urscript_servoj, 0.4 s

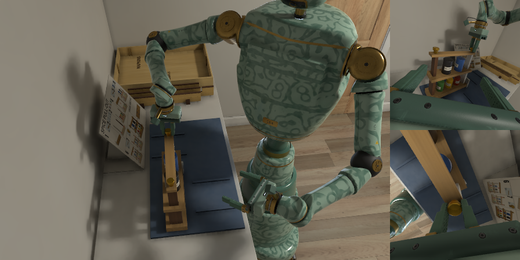R joints 43 68 -56 120 105 -107 -124, 347 -335 311, -1 -1 -100, 42 -91 0, 26. L joints 32 24 -42 76 -78 71 -110, 455 19 330, 0 -99 -11, -100 0 -1, 110. Torso joints 531. Base. Camera 1071 305 1250, -58 -41 -70, -55 84 -3
servoj([0.7529, 1.1948, -0.9808, 2.0901, 1.8251, -1.8756, -2.1670]) # right
rq_move(194) # right
servoj([0.5564, 0.4220, -0.7320, 1.3221, -1.3584, 1.2381, -1.9189]) # left
rq_move(0) # left
set_torso([0.531])
set_base([0.000, 0.000, 0.0000])

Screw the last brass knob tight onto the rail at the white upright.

servoj([0.7928, 1.2102, -1.0295, 2.0899, 1.8240, -1.8306, -1.3022]) # right
rq_move(255) # right
set_base([0.000, 0.000, -0.0001])
